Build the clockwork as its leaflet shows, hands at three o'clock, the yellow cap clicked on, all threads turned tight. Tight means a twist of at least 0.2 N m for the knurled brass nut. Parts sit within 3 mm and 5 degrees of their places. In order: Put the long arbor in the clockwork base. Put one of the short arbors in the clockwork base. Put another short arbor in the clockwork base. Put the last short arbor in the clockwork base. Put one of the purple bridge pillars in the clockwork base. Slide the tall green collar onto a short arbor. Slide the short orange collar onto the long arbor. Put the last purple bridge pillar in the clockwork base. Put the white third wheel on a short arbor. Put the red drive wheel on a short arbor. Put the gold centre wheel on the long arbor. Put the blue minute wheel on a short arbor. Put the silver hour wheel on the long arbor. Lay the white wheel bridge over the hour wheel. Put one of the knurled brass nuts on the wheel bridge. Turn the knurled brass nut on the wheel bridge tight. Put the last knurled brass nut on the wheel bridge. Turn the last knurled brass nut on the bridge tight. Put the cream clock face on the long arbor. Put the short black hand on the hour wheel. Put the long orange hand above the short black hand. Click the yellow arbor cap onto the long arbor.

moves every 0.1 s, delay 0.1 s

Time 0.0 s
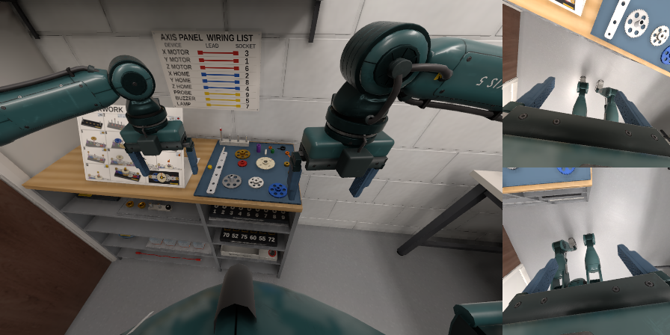C541 R538565304499600501600501505110e612523294 L455577331500600500600500506110e394534287 E497541

hold
L500501500
L501503500
L502507501
L503512501500501500500e502511503
L504517502501502501500e503515504
L505522502e503519504
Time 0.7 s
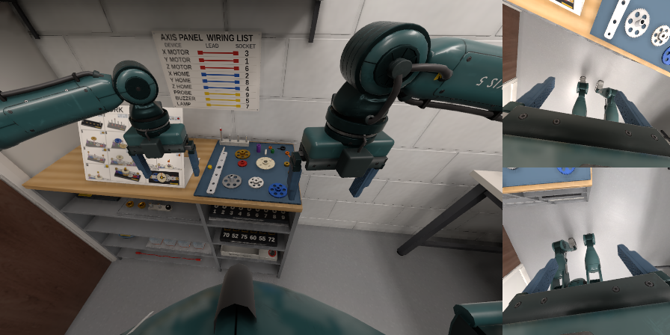C541 R538565304499600501600501505110e612523294 L456580331500600500600500506110e395536288 E497541

Re501501500 L506526501501502500500e503523503
L508530500501502500500e503527502
L509535499501503500500e505531502
L511538498501503499500e505533500
L512540497502502499500e506536498
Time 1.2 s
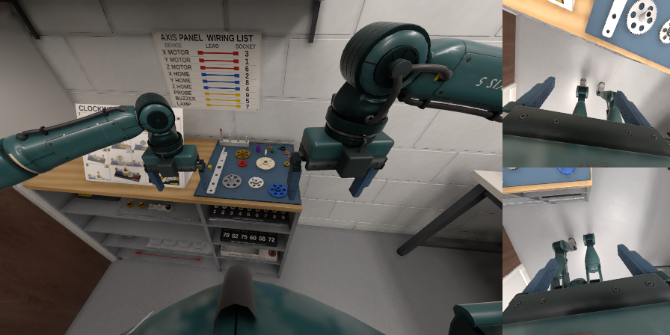C541 R538565304499600501600501505110e612523294 L459594331499600502600501502110e397549290 E497541

L513541494502501499500e507540495
L514543491502501498500e508543492
L514544489502501497500e508544487
L514543487502501497500e509544484
L514543485502500497500e509544480
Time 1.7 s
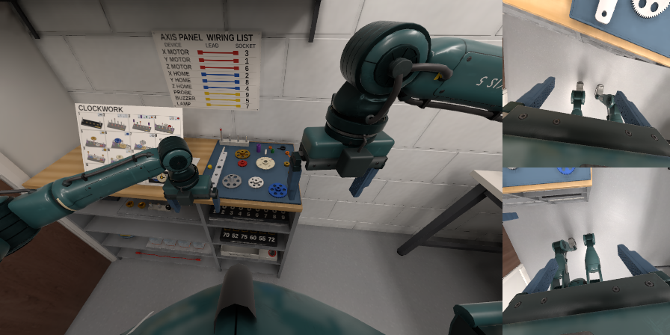C541 R538565304499600501600501505110e612523294 L466616328503600505600497499110e401570286 E497541

L513542482502498498500e509543477
L512541480502497498500e510541473
L511538479502497497500e510539469
L509536477502497497500e510536467
L507534476501496498500e510532465
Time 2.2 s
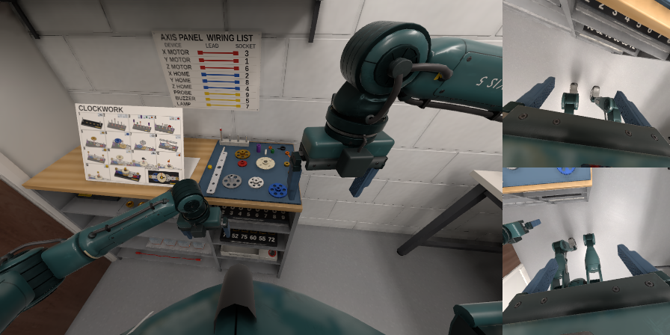C541 R538565304499600501600501505110e612523294 L473637319507599508600492502110e406592274 E497541

L505531476501495499500e510528464
L504528475501495500500e510525464
L502526475501495500500e509521464
L501523477501495500500e508518466
L498520478500495501500e508514468
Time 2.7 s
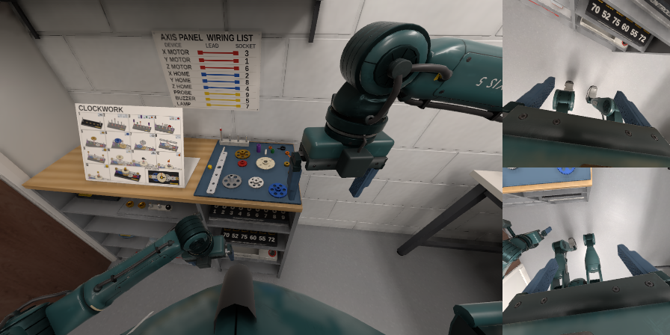C541 R538565304499600500600501505110e612523294 L475653306508599510599490510110e411606255 E497541

L498517480500495501500e507511471
L498514482500496501500e506508474
L497512484500497501500e505507478
L497509487500497501500e504505482
L498506491500498501500e503503488
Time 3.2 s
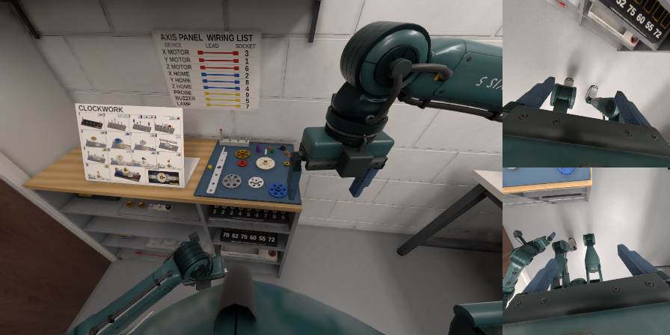C541 R538565304499600501600501505110e612523294 L474662296506599511598492518110e414611241 E497541

L499504494e502501492
hold
hold
hold
hold
R500500499499501501500
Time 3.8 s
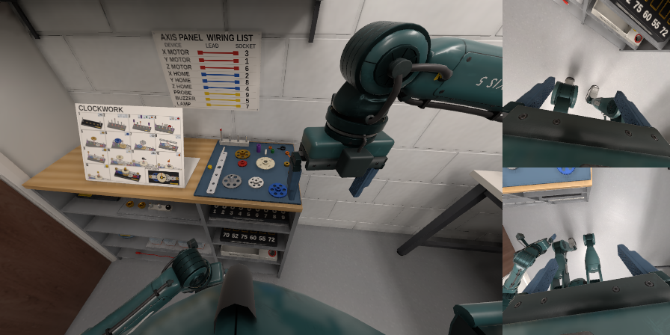C541 R538565304499600501600501505110e612523294 L473664294505599511598493520110e415612237 E497541

R499501496497502502500
R498503493495504504500
R497504489492507506500
R495503486489509508500
R494502483487511510500
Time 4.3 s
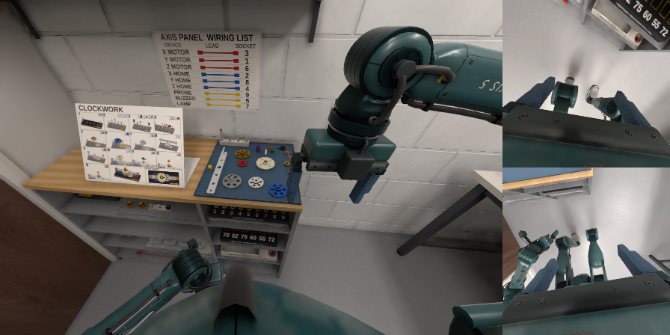C541 R537566301494600494600506499110e614525293 L473664294505599511598493520110e415612237 E497541

R492501481484514512500
R491498479481517513500
R489494478477520514500
R488490478474522514500
R488485481472525515500
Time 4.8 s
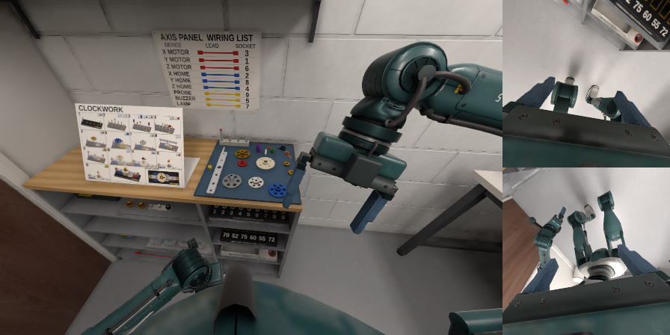C541 R533566292471592472594521473110e621532286 L473664294505599511598493520110e415612237 E497541

R488479485469528515500
R489473491466530515500
R490468498462531516500
R494465507459533516500
R500464518456535515500
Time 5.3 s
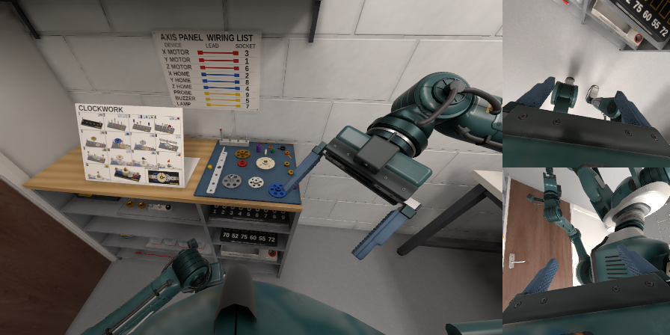C541 R528556285431557455562513423110e631540272 L473664294505599511598493520110e415612237 E497541

R506464529453536515500
R514467539450537515500
R525474548448537516500
R536482555446538517500
R548492560446539519500e504487451 Le500500500
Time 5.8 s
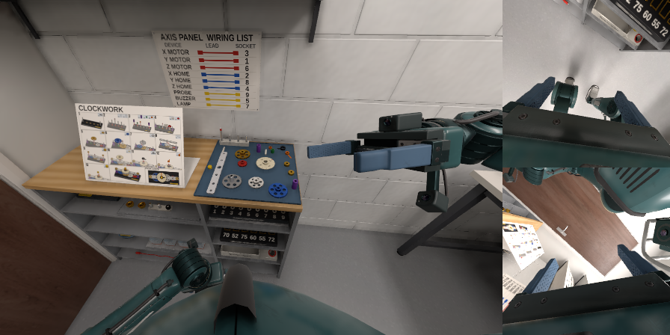C541 R533537301400500493506441420110e638542250 L473664294505599511598493520110e415612237 E497541

R560503561446540520500e500479452
R575514562446543521500
R588522557450546522500
R600529548455549522500
R604532534461548520500
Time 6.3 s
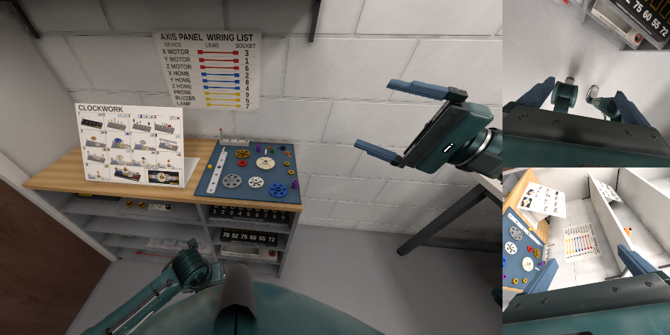C541 R567539332428495569509400503110e638532226 L473663294505599511598493520110e415612237 E497541

R603530520468546518500
R600527508473544516500e495496482
R595525496477541514500e496500486
R588524485479538514500e497504488
R579523476480536514500e498508490
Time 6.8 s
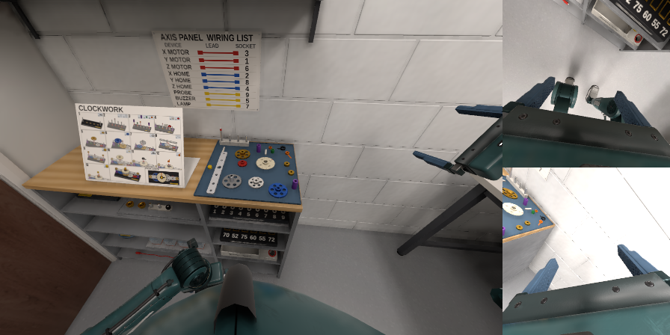C541 R619555340494532595557423529110e634527215 L473664294505599511598493520110e415612237 E497541

R569523469481534514500e499510492
R561522463481533515500e499508492
R550521459482530515500e500510495
R540520457483528515500e500510496
R531519456484526515500e500509497
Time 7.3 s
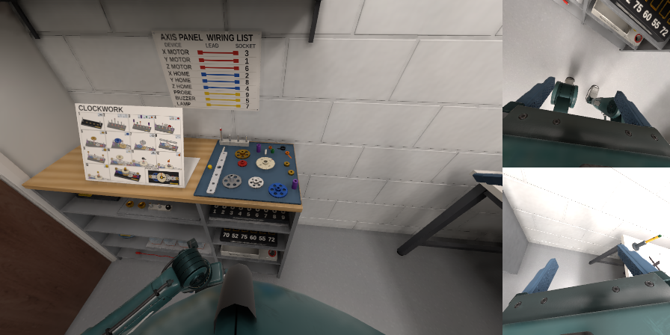C541 R653567323531565569587451507110e633531210 L473664294505599511598493520110e415612237 E497541

R522518456484523515500e500509497
R515515457485520515500e500510497
R509513460486518514500e500510497
R505510462487516514500e500509498
R500508465487514514500e501509501
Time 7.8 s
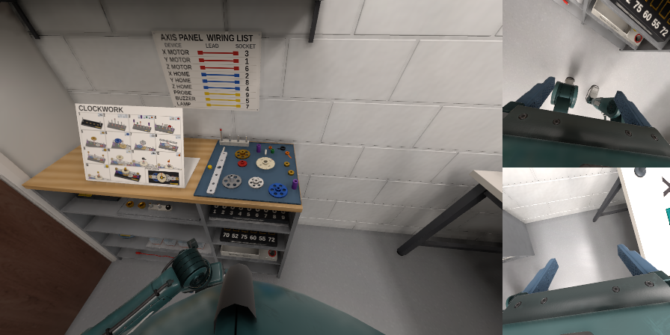C541 R664576302531587538595474482110e633536207 L473664294505599511598493520110e415612237 E497541

R497506469488512513500e501508501
R495505473490510512500e501506502
R495503475491509511500e500506499
R494502478492507509500e500504500
R494501481492506508500e501504502
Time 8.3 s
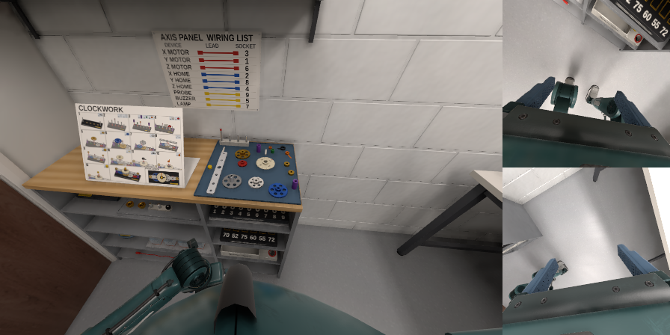C541 R662579284513598512593492463110e633539207 L473664294505599511598493520110e415612237 E497541

R495500484493505507500e501504502
R496500488495504506500e500502500
R496500491497503505500e500502500
R498500494e500502500
R499499497499500501500
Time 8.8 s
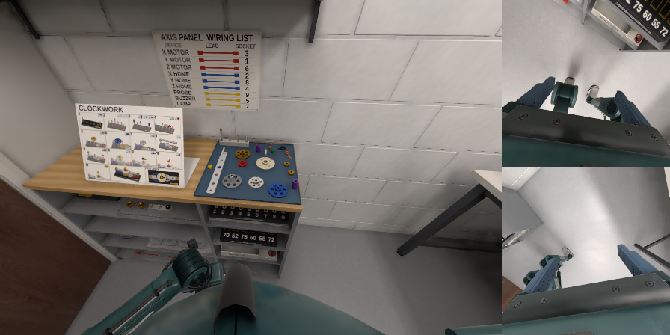C541 R660580276501600501590500455110e633541207 L473664294505599511598493520110e415612237 E497541

hold
hold
hold
B501501501
B504503504
B509507509
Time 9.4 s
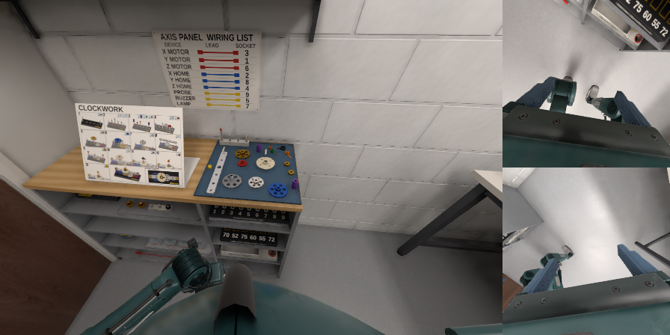C541 R659579275500600500590500455110e633541207 L473663294505599511598493520110e415612237 E497541

B514512514
B519516519
R499500501 B523520523
B527524528
B530527532
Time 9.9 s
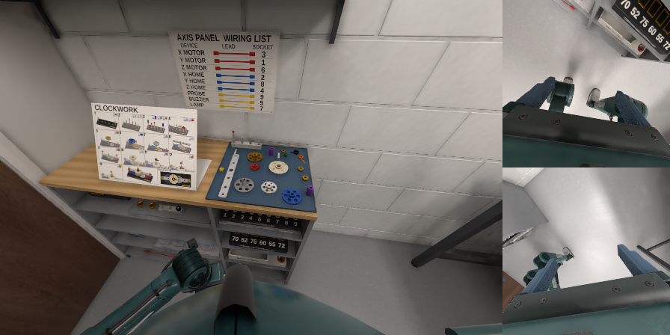C541 R659579275500600500590500455110e633541207 L473663294505599511598493520110e415612237 E497541

B534530536
B537533539
B540536542
B542538544
B544539546
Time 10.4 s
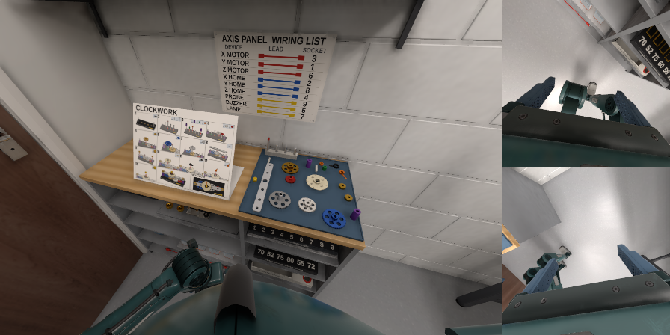C541 R659579275500600500590500456110e633541207 L473663294505599511598493520110e415612237 E497541

B545540548
B546542549
B547543549
B547542549
B547542550
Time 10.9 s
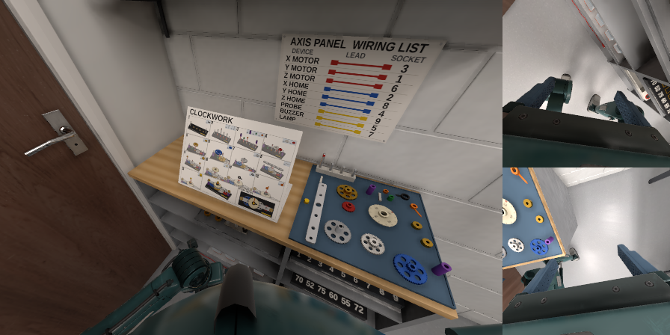C541 R659579275500600500590500456110e633541207 L473664294505599511598493520110e415612237 E497541

B546542549
B544540546
B542538544
B540536542
B537533540
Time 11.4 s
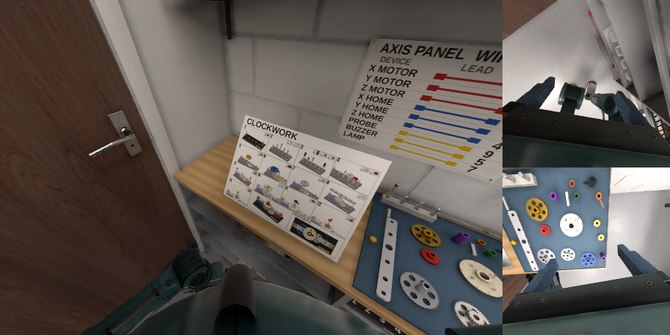C541 R659579275500600500590500455110e631541211 L473664294505599511598493520110e413612237 E497541

B534530536
B531527532
B528524528
B524521525
B519517520
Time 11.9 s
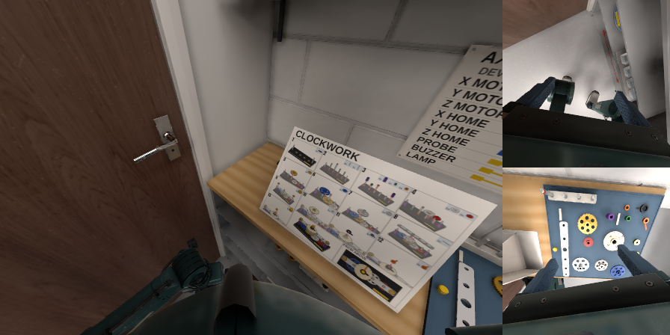C541 R659579275500600500590500455110e633541207 L473664294505599511598493520110e415612237 E497541

B514513515
B510508510
B505504506
hold
hold
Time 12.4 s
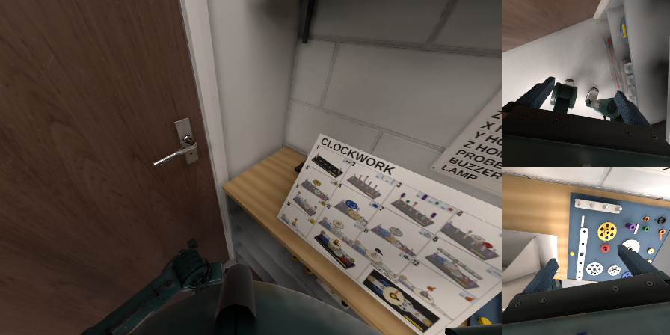C541 R659579275500600500590500455110e633541206 L473664294505599511598493520110e415612237 E497541

hold
hold
hold
E492499
E470497
E438494
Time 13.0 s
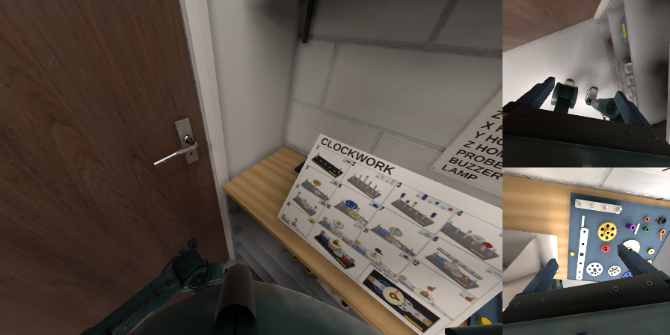C541 R659579276500600500590500456110e633541207 L473664294505599511598493520110e415612236 E496541

E404490
E375487
E356485
E348484
E353485
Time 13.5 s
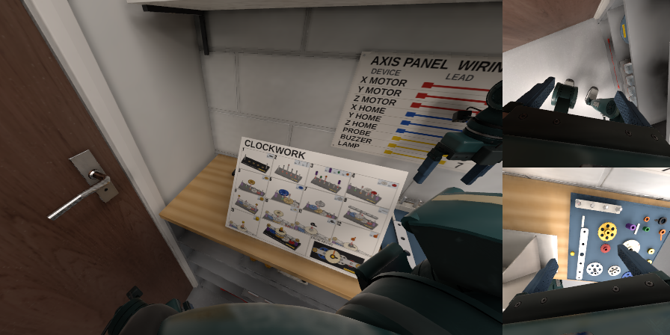C538 R619580342500600500600500503110e628542269 L446665271500599512577493564110e422613193 E468539

E369487
E395489
E430493
hold
hold
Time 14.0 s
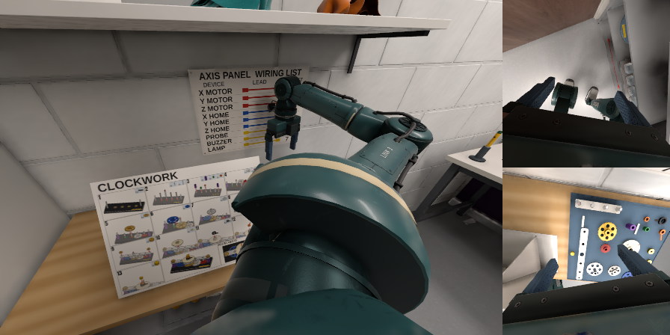C535 R526582388500600500578500563110e578543336 L433666226492599509522493597110e460615149 E431535

hold
hold
hold
hold
R499501501500500500460
R495506506500500500460
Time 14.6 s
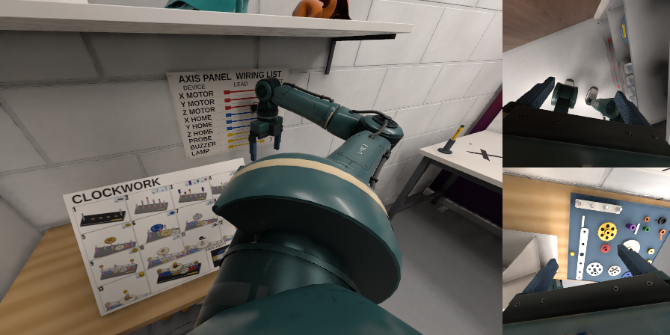C534 R518582389500600500574500567110e572544339 L433666222492599509517493598110e465615147 E428534

R489512512500500500460
R483520519500500500460
R478525524500500500460
R476528526500500501460
R477529526500500501460
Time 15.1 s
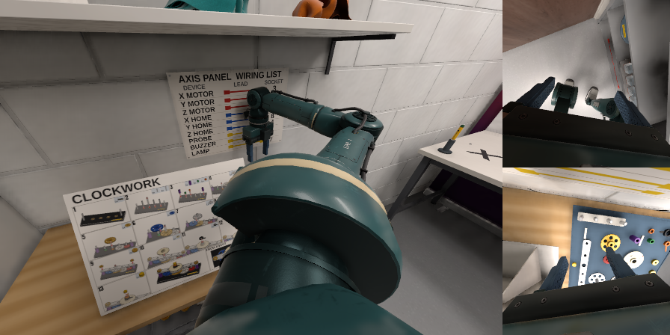C534 R510591398500600500574500567065e566543345 L433666222492599509517493598110e465615147 E428534

R481528522501500501462
R485524517
R490519511
R495514506
R498508502500500500500
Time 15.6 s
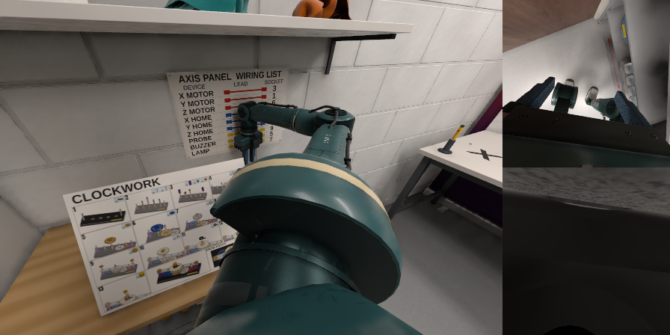C534 R502603407499600500574501567023e555544352 L433666222492599509517493598110e465615147 E428534

hold
hold
hold
Re501503501
Re501509499 Le500500500
hold
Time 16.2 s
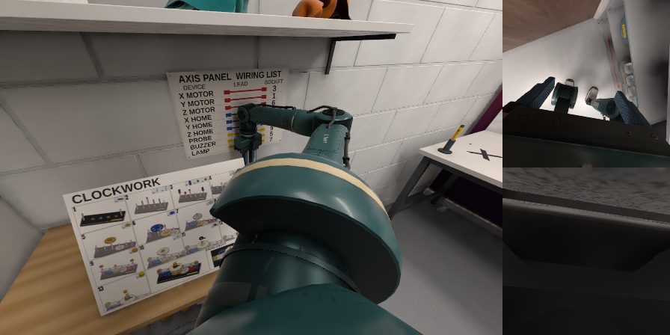C534 R502604407499600500574501567023e554544353 L433666222492599509517493598110e465615147 E428534

Re500511500 Le500499499
Re500513499
Re500512499
Re500510499
Re499513499
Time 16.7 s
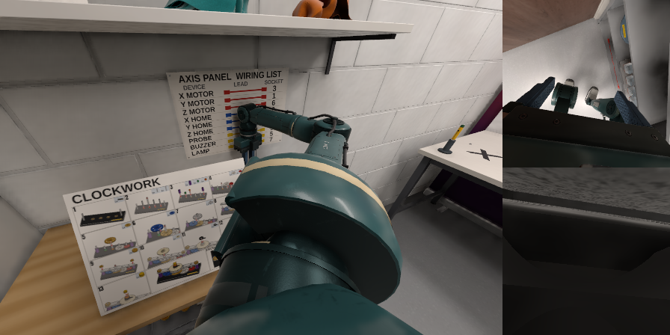C534 R502605407499600500574501567023e554550352 L433666222492599509517493598110e465615147 E428534

Re498515499
Re498513499
R500500500e498512499
R499500500e497513499
Re497512499
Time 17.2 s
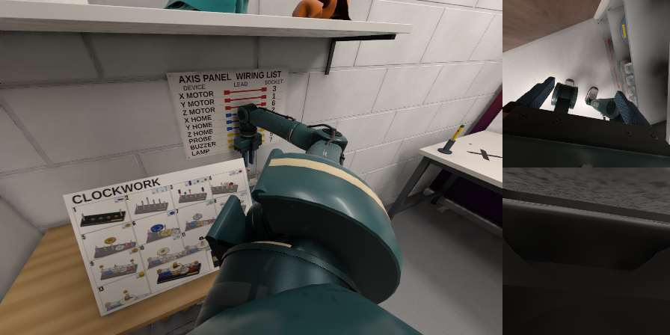C534 R502605407499600500574501567023e553557352 L433666222492599509517493598110e465615147 E428534

hold
hold
hold
R501507500
R502514500
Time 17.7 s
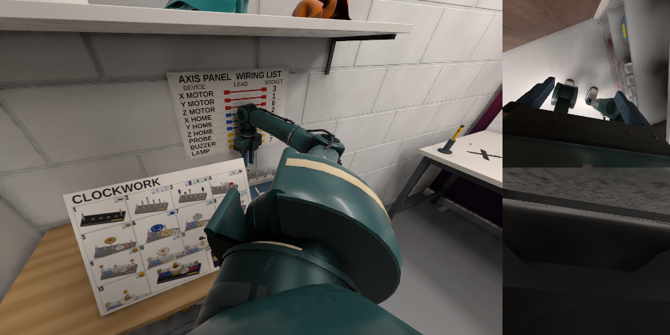C534 R502605407499600500574501567023e553560352 L433666222492599509517493598110e465615147 E428534

R502518500
R500517500
R500517500
R500516500
R500512500
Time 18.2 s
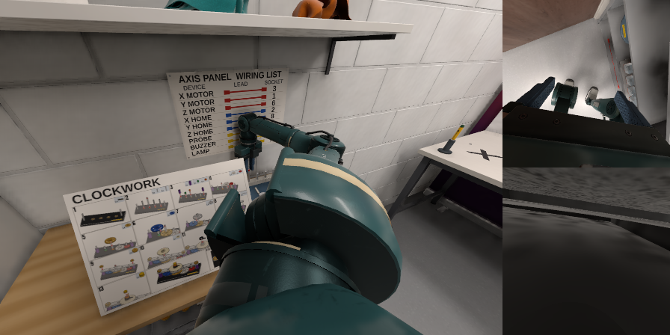C534 R502614407499600500574501567023e553560351 L433666222492599509517493598110e465615147 E428534

R500508500
hold
hold
hold
R500500500500500500477
hold
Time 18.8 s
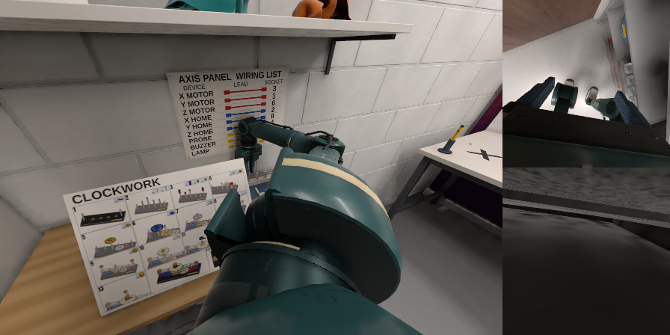C534 R502616407499600500574501567023e553560351 L433666222492599509517493598110e465615147 E428534

hold
hold
hold
hold
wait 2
R500482500e500503499
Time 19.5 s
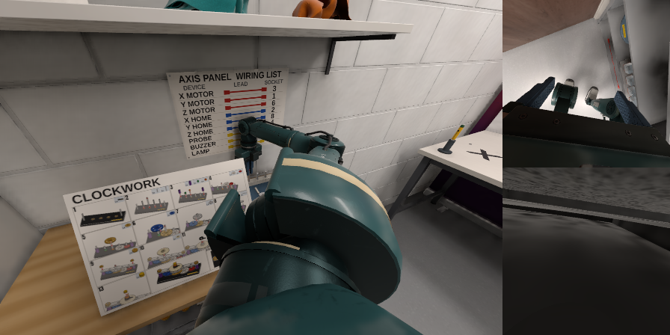C534 R502617407499600500574501567009e553560351 L433666222492599509517493598110e465615147 E428534

R498466499
R489461494
R478468489
R465477484
R456483480
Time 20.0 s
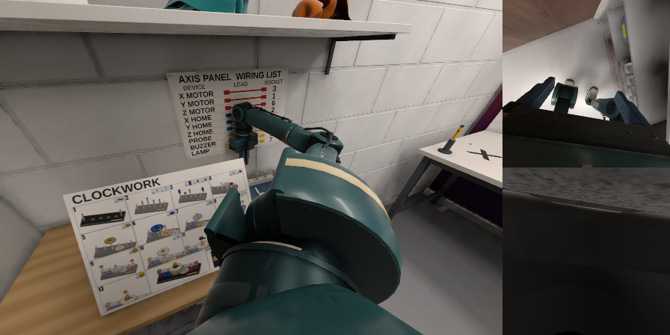C534 R496602404499600500574501567009e552558353 L433666222492599509517493598110e465615147 E428534

R452488477
R451490477
R452491477
R451492477
R451493476
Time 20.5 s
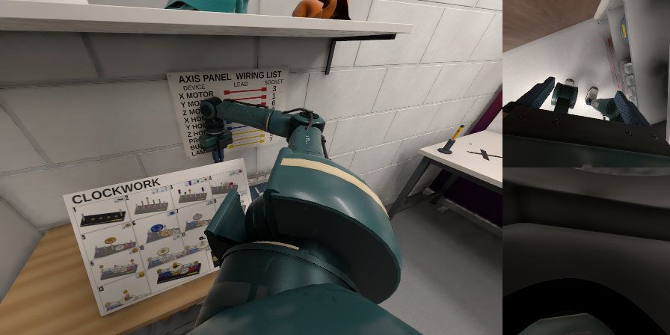C534 R471596392500600500574500567009e540547358 L433666222492599509517493598110e465615147 E428534

R451493477
R452493477e463482504
R451493477e459484502
R451495477e458484499
R450494477
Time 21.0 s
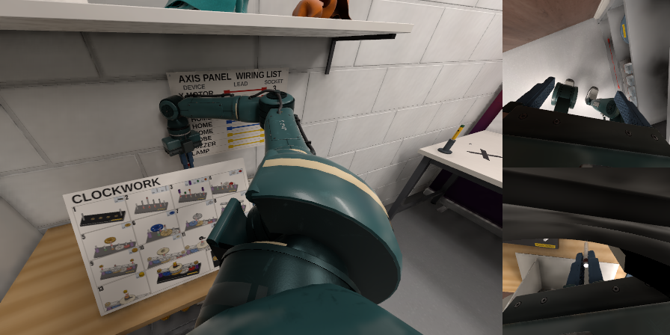C534 R448592381500600500574501567009e521536361 L433666222492599509517493598110e465615147 E428534

R452494477
R451495477
R452500478
R452506477
R453512477e453501483
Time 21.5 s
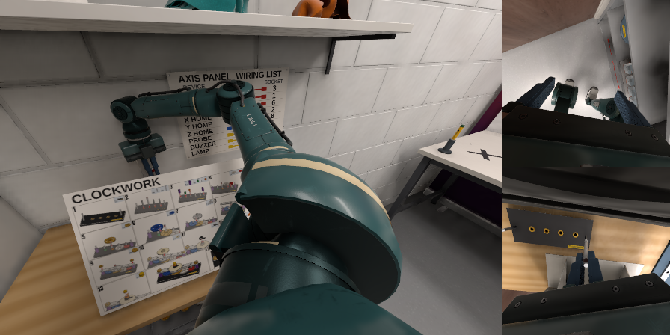C534 R420591368499600499574501567009e497529358 L433666222492599509517493598110e465615147 E428534

R454517478e452505480
R455521479e454509477
R458523481
R466525485
R476527489
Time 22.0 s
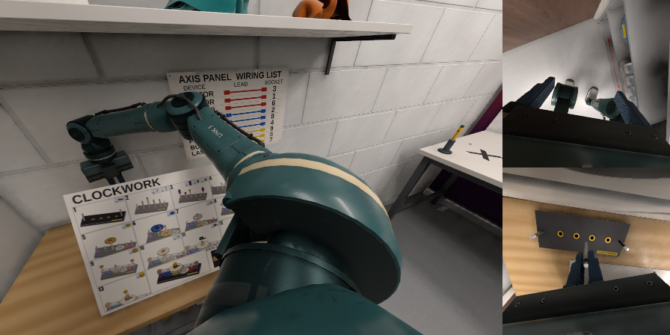C534 R397601357500600499574501567009e473533347 L433666222492599509517493598110e465615147 E428534

R488523495
R496516499
R500508501
R500503500
hold
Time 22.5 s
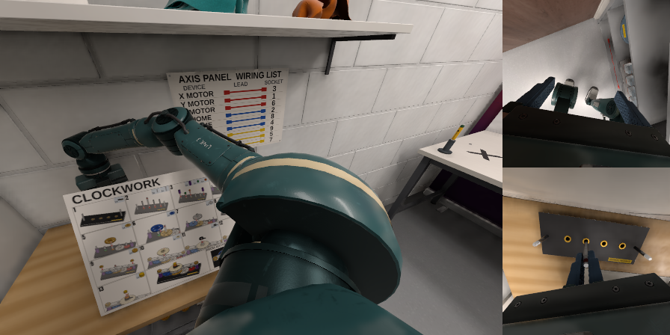C534 R392610355499600499574501567009e465540341 L433666222492599509517493598110e465615147 E428534

hold
R500504500
R500509501
R500510501
R500509500
R500508500
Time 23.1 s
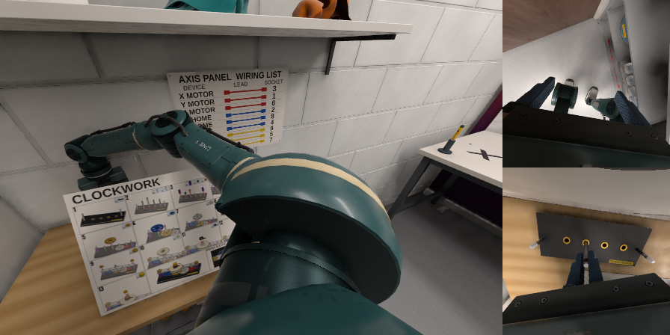C534 R392613355499600499574501567009e465542341 L433666222492599509517493598110e465615147 E428534

R500508500
R500507500
R500506500
hold
hold
